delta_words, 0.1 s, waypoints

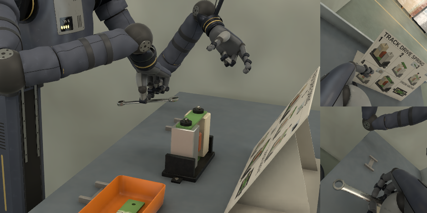R -18 429 1309, 2 100 1, 36 -1 93, 2, tips 18 34 106, 19 57 108, 7 44 64, -10 41 58, -22 41 52. L 200 321 1406, -21 33 -92, -90 -44 5, 96, tips 15 12 123, 23 -106 124, 6 -106 125, -10 -40 66, -21 -39 60. Base. Camera 585, 1 32 95, 100 -3 0

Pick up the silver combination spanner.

R right 31 up 2 near 35 tipaway 1 ccw 15 tipleft 8 close 2t500503498i500496498m500500500r500500500l500500500 L left 1t500500500i500500500m500500500r500500500l500500499 B500500500
